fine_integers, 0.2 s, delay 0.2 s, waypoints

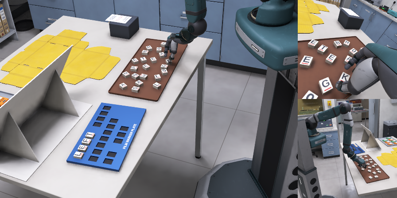R 301 -382 39, 35 2 -94, 6 -100 0, 21, tips 15 21 124, 15 72 125, 6 43 74. Base. Camera 689 1049 937, -16 -78 -61, -97 23 -5
30106,-38179,3942,-30813,-905,-5632,2139,1487,2130,12406,1527,7201,12540,637,4336,7388,0,0,0

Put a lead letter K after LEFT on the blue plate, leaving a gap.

29459,-38703,3733,-30875,-839,-5594,2185,1468,2055,12420,1520,7196,12541,631,4388,7398,27,0,6
